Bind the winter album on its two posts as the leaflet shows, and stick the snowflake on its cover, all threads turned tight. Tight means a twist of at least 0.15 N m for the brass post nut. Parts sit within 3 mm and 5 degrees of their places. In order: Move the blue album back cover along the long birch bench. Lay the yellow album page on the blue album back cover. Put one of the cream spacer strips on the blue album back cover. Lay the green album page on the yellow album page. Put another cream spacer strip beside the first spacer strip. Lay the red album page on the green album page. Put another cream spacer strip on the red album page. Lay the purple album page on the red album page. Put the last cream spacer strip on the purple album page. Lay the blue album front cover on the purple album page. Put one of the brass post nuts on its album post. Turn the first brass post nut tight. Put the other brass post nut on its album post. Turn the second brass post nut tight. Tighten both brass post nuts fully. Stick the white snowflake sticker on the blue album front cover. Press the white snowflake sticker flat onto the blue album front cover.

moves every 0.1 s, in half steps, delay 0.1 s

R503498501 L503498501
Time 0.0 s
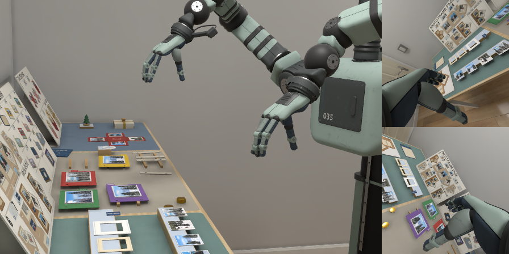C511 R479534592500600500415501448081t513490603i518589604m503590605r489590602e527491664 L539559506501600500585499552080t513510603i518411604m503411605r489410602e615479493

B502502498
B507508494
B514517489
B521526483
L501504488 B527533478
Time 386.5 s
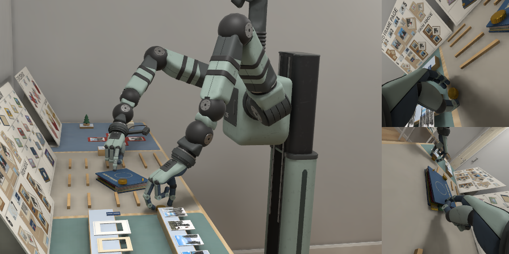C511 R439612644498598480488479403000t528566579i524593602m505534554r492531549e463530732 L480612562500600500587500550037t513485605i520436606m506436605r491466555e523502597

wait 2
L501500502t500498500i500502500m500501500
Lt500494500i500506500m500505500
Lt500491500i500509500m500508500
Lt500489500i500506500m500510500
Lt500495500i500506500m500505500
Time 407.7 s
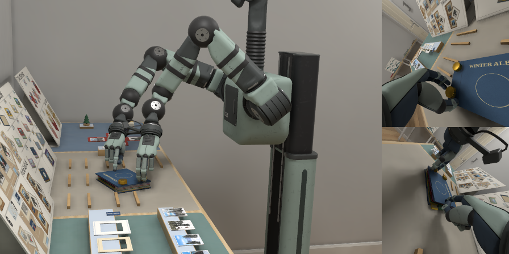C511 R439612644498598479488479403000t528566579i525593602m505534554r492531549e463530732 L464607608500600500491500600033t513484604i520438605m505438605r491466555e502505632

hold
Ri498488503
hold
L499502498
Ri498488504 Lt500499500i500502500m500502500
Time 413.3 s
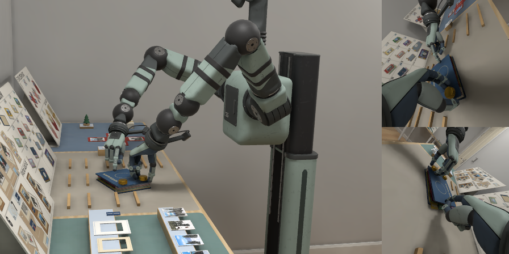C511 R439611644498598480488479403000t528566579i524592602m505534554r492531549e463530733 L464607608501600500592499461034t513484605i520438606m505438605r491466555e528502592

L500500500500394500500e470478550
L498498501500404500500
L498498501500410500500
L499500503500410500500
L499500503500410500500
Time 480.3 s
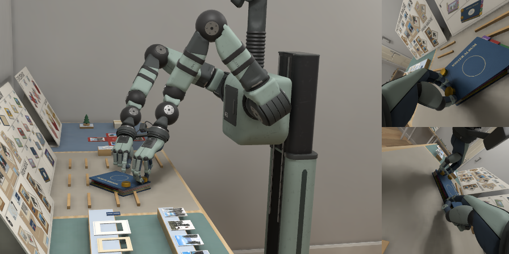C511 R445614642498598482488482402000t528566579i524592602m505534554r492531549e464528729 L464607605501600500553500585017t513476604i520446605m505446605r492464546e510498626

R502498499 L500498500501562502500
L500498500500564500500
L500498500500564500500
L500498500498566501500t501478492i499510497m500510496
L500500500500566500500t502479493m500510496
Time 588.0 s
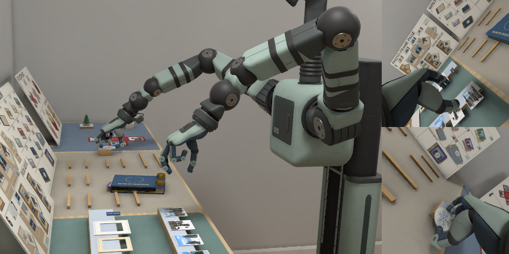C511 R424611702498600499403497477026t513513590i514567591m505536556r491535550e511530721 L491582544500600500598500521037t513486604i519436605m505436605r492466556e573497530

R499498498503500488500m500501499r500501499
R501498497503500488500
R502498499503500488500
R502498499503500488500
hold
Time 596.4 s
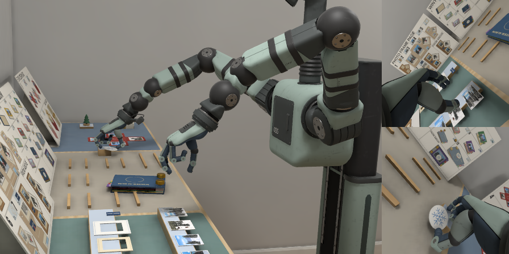C511 R424611700496600499403495477031t512509591i513569591m505536562r491534555e511529721 L491582543500600500598500521037t513486604i519436605m505436605r492466556e573497530

R493498512i499501501
R493498512
R493500512
R493500512t501500500
R495500509
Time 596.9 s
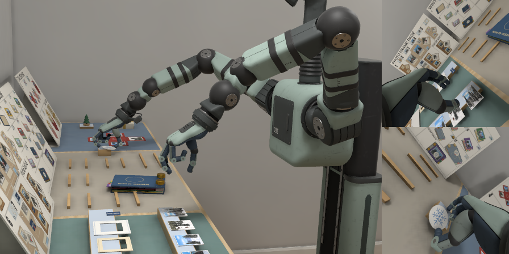C511 R422611704496600499403495477031t512509591i513569591m505536562r491534555e510530720 L491582543500600500598500521037t513486604i519436605m505436605r492466556e573497530

R498500505
R499496503
R500490500
R502486499
R504484498
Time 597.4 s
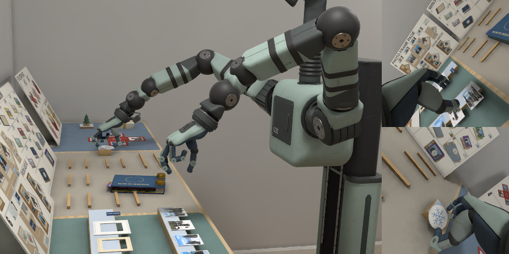C511 R421610705496600499403496477032t513509591i513570592m505536562r491534555e510530720 L490582544500600500598500521037t513486604i519436605m505436605r492466556e573497530

R504488498i500500499
Rt499500500
hold
hold
R502498499
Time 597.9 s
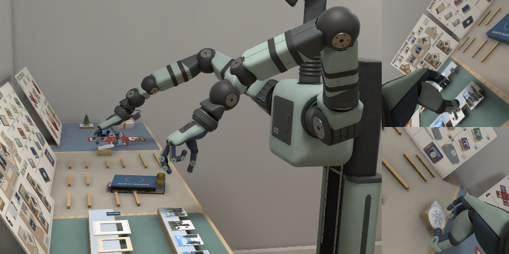C511 R421608705496600499403496477031t513509591i513570591m505536562r491534555e510529720 L490582544500600500598500521037t513486604i519436605m505436605r492466556e573497530

Rt500501500i500499500
R504498500
R506498499t500503500i500496500m500500498r500500499
R507498501m500500497r500500497
R507498501t501504500i501496500
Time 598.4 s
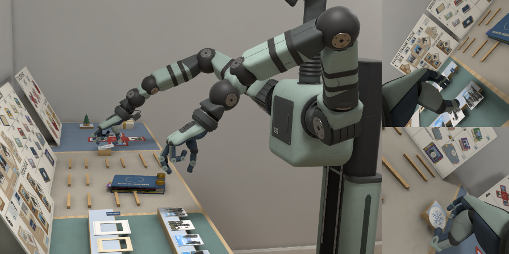C511 R422608705496600499403496477029t512511591i513568591m505537561r491534555e511529720 L490582544500600500598500521037t513486604i519436605m505436605r492466556e573497530

R507498501t501504499i500497499m500500497
R509500500m500500497r500500498
R509502500t500503500i500498500
R509504500t500502500i500498500m500500498r500501498
hold
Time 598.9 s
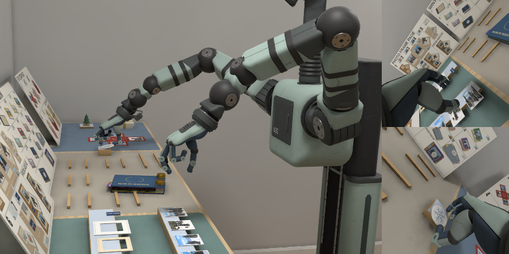C511 R423609705496600499403496477022t513516590i514563591m505537557r491534551e512529721 L490582544500600500598500521037t513486604i519436605m505436605r492466556e573497530

R503502501t500502500i500498500r500501499
R502502499i500498500
Rt500502500i500498500r500500499
Rt501502499i500498500
Rt501502499i500498500
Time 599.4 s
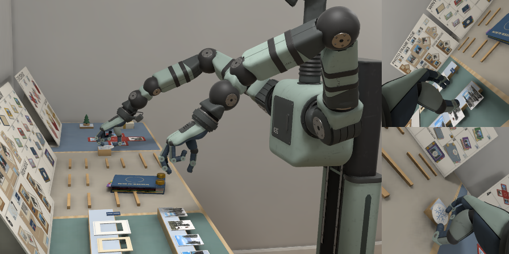C511 R423610705496600499403496477017t513519590i514561591m505537556r491535550e512529721 L490582544500600500598500521037t513486604i519436605m505436605r492466556e573497530

Rt501502500i500498500
Ri500498500
Rt500502500i500498500
R503500501i500498500
R503502501t500499501i500501501m500500505r500499505
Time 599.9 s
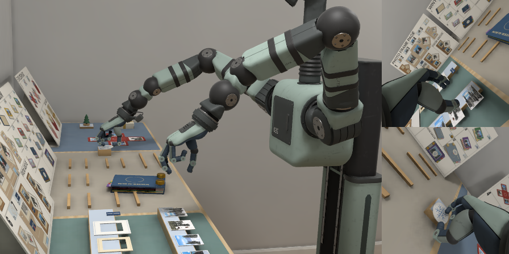C511 R423610705496600499403496477013t514522590i514558591m505537556r491535549e512529722 L490582544500600500598500521037t513486604i519436605m505436605r492466556e573497530

R502502499t500498501
R502502499m500500505r500500505
Rr500500503
hold
Ri499502501m500500501
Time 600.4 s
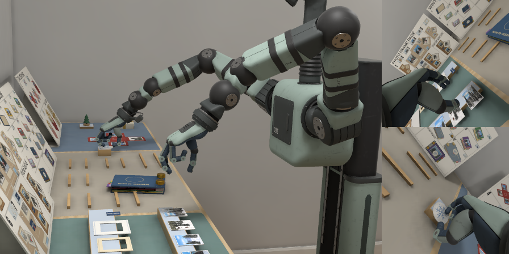C511 R423610705495600499403495477014t514521590i514558591m505536562r491534556e512530721 L491582544500600500598500521037t513486604i519436605m505436605r492466556e573497530

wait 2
R504502500t500496500i499505501
R507504501t500498500
R510504502t500495500i499508502
R510502502t500498500i499506502
R510504502t499496500i498509502
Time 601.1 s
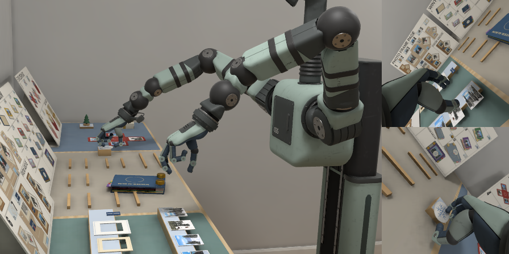C511 R424610705495600499403495477021t514516591i514562591m505536562r491534556e512530722 L491582543500600500598500521037t513486604i519436605m505436605r492466556e573497530

R510504502
R511504504i499507501
R511504504i499506501
Ri499504501
Ri499502501
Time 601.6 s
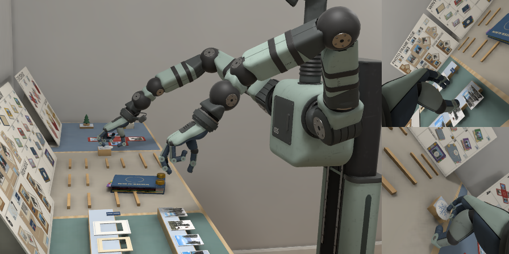C511 R426610706495600499403495477026t513514591i513569591m505536562r491534556e514529724 L491582543500600500598500521037t513486604i519436605m505436605r492466556e573497530

R504498503
R503492501t500496500i499504501
R498488501
R495486498t500496500i500502500
R494488496i500498499
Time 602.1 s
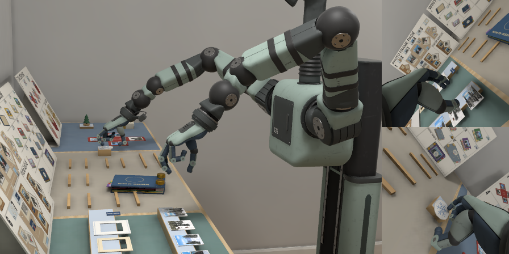C511 R425609706496600499403496477032t513510591i512573592m505536562r491534556e514528723 L490582544500600500598500521037t513486604i519436605m505436605r492466556e573497530

R496492495
Ri501497499
hold
R502498499i500499500
hold
R499498498
R490498487
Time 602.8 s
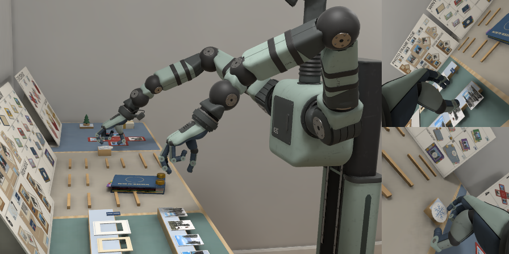C511 R425608706496600499403496477031t513509591i513569591m505536562r491534556e513528722 L490582544500600500598500521037t513486604i519436605m505436605r492466556e573497530

R482498476501500497500
R486504480
R496508491
R502508499
R504506500
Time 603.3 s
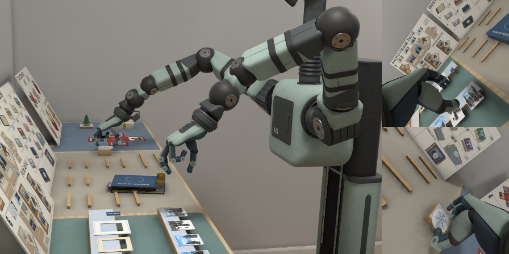C511 R421609702497600500403497477031t513509591i513569591m505536562r491534556e509529718 L490582543500600500598500521037t513486604i519436605m505436605r492466556e573497530

R507504501
R510502502
R507498501
hold
hold
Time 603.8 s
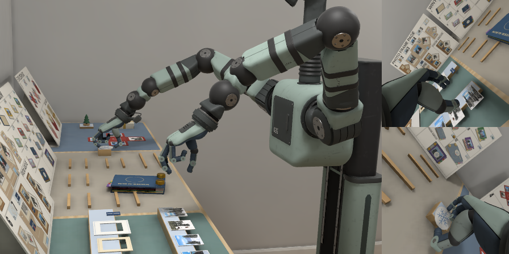C511 R423610703497600499403497477031t513509591i513569591m505536562r491534556e510529719 L491582544500600500598500521037t513486604i519436605m505436605r492466556e573497530

hold
hold
R502500499
hold
R502500499
R502502499
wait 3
Rt500504500i500497501
R504502498t500502500i500499500
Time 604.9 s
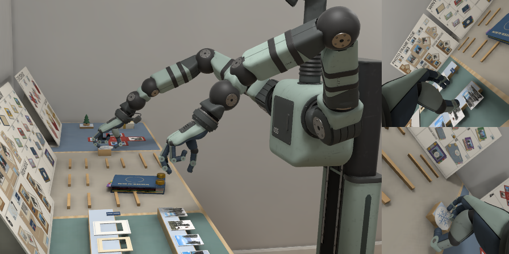C511 R422611702497600499403497477030t513510591i513569591m505536562r491534556e510530719 L491582544500600500598500521037t513486604i519436605m505436605r492466556e573497530

Rt500504500i500496500m500500498r500500498
Rt500503499i500496499m500500497
R504502500i500496500r500500497
Rm500500497
Rt500502500m500500497r500500498
R504504500r500500498
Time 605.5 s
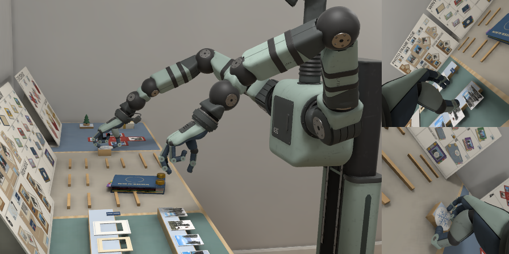C511 R422611702496600499403496477026t513513590i513568591m505536559r491534553e510530719 L491582544500600500598500521037t513486604i519436605m505436605r492466556e573497530

Rm500500498r500500498
Ri500496500m500501498r500501498
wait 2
R504500500
R504498500
R504494500
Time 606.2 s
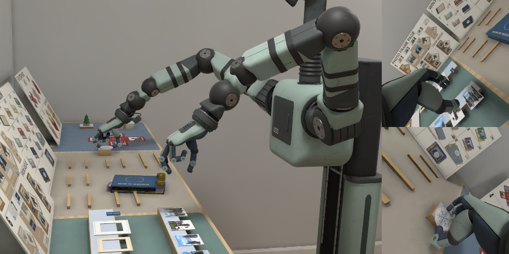C511 R422610702497600499403497477027t513513590i513568591m505537555r491535550e510529719 L490582544500600500598500521037t513486604i519436605m505436605r492466556e573497530

R504492500
Ri501495499
Rt500503500
R502496499
hold
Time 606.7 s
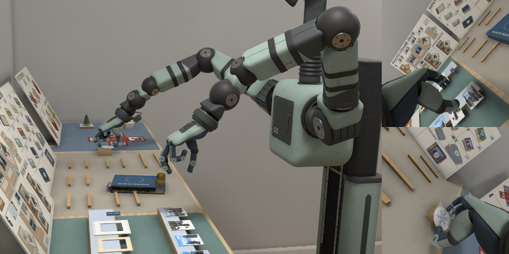C511 R423610702497600499403497477026t513513591i513566591m505537555r491535550e510529719 L490582544500600500598500521037t513486604i519436605m505436605r492466556e573497530

R502496499
R502492499
R502488499
R502484499
R504482498
R504480500
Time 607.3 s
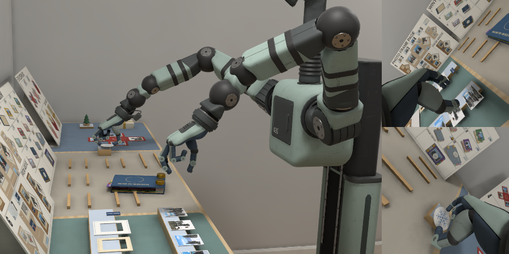C511 R422607702497600499403497477026t513513591i513566591m505537555r491535550e511527719 L490582544500600500598500521037t513486604i519436605m505436605r492466556e573497530

R503480501
hold
R502494499
hold
hold
R505486496
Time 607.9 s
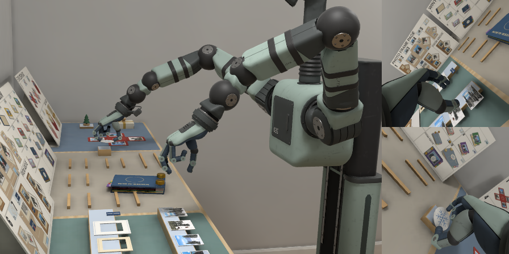C511 R422605702497600499403497477026t513513591i513566591m505537555r491535550e511526719 L490582544500600500598500521037t513486604i519436605m505436605r492466556e573497530

R507476488500496500500
R515478462500490500500
R525490437500482500500
R534494413500476500500
R538498402500472500500
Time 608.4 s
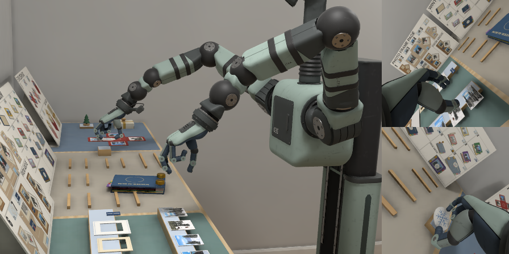C511 R426601693497600499405497468026t513513591i513566591m505537555r491535550e513522718 L491582544500600500598500521037t513486604i519436605m505436605r492466556e573497530

R539498397499472498500
R539498397501472497500
R539498397502472499500e486490471
R540498394500470500500
R541500396499470498500t502503500
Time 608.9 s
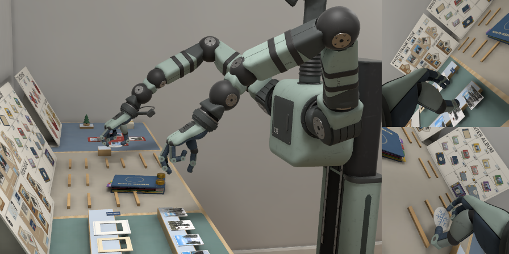C511 R436601666498600499416498445026t513513591i513566591m505537555r491535550e511518711 L490582543500600500598500521037t513486604i519436605m505436605r492466556e573497530

R539498397500472500500
R540498399500472500500
R540498399500472500500
R540500399500472500500
R539500397502472499500
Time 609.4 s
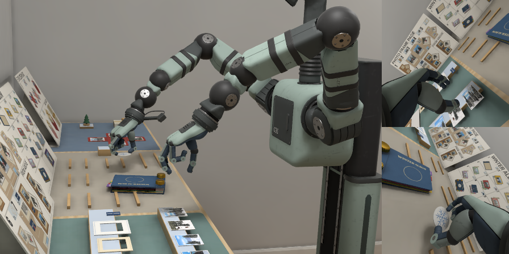C511 R446601639499600499433499425027t514513591i513566591m505537555r491535550e506515698 L491582543500600500598500521037t513486604i519436605m505436605r492466556e573497530

R539498397501470497500
R539498400499472498500e481508442
R534508413500476500500t499503499i500497499e481514447
R527518432500480500500
R519526460500488500500
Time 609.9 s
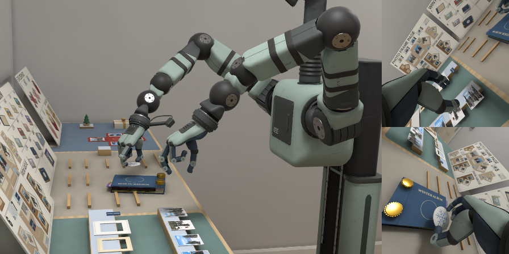C511 R455602614500600500453500412027t514513591i513566591m505537555r491535550e502517684 L491582543500600501598500521037t513486604i519436605m505436605r492466556e573497530

R508528485
R502516499498498501500
R501506502
hold
hold
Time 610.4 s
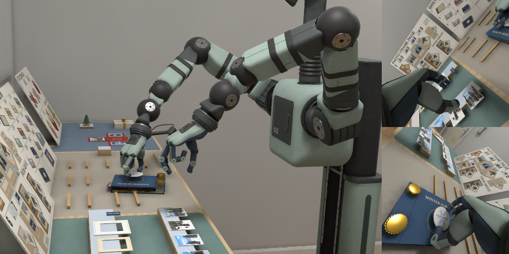C511 R457607610500600500457500410027t514513591i513566591m505537555r491535550e501519682 L491582543500600501598500521037t513486604i519436605m505436605r492466556e573497530

hold
hold
R502498504
R501498506
hold
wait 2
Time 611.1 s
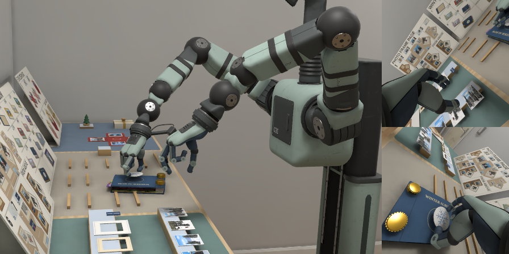C511 R457607611500600500457500410027t514513591i513566591m505537555r491535550e501519682 L491582543500600501598500521037t513486604i519436605m505436605r492466556e573497530

R503504501
R503510501
R503512501
R503510501
R503508501
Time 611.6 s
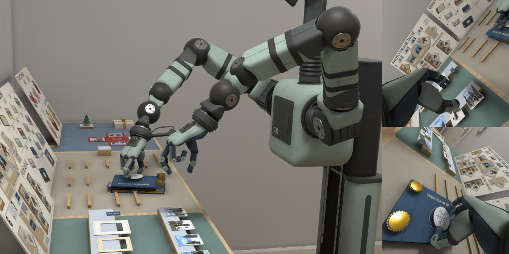C511 R457609611500600500457500410027t514513591i513566591m505537555r491535550e500520682 L491582543500600501598500521037t513486604i519436605m505436605r492466556e573497530

R503506501
R501504502501498502500
hold
R502500499500500500500
hold
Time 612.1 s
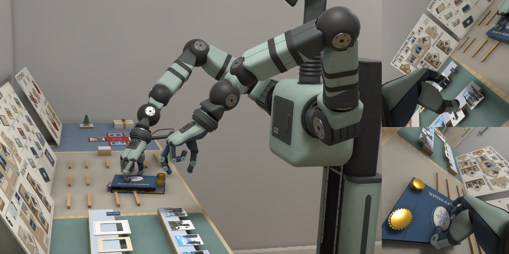C511 R457610611500600500458500409027t514513591i513566591m505537555r491535550e500521681 L491582543500600501598500521037t513486604i519436605m505436605r492466556e573497530

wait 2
R501498502
hold
Rt500501500i500499500
Rt500499500i500501500
Rt499499500
Rt499498500i500502500
hold
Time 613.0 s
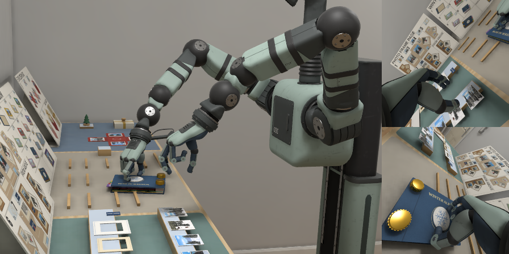C511 R457610611500600500458500409028t513512591i513567591m505537555r491535550e500521681 L491582543500600501598500521037t513486604i519436605m505436605r492466556e573497530

Rt500497501i499503500
hold
hold
Rm500500501r500500501
hold
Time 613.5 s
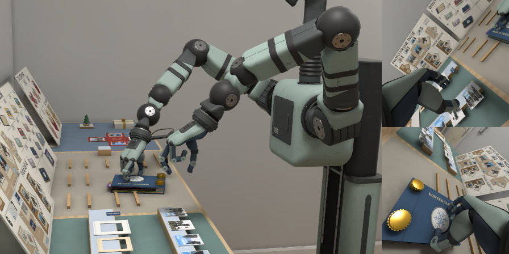C511 R457610611500600500458500409032t513509592i513570591m505537556r491535550e500521681 L491582543500600501598500521037t513486604i519436605m505436605r492466556e573497530

hold
hold
Ri500500501m500500501
Rr500500501
R503500501500504500500
R500500500500506500500
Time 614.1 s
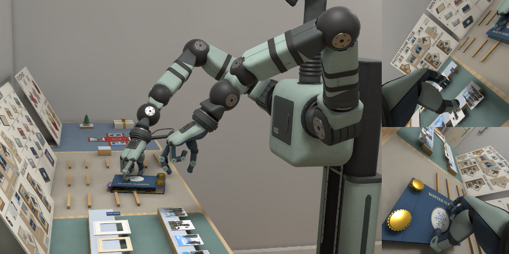C511 R457610611500600500457500410032t513509592i513570592m505537557r491535551e500521681 L491582543500600501598500521037t513486604i519436605m505436605r492466556e573497530

R500500500500508500500m500499501r500499501
R500500500500508500500
R500500500500506500500m500500502
Rm500500501
R501500502m500500501r500500501
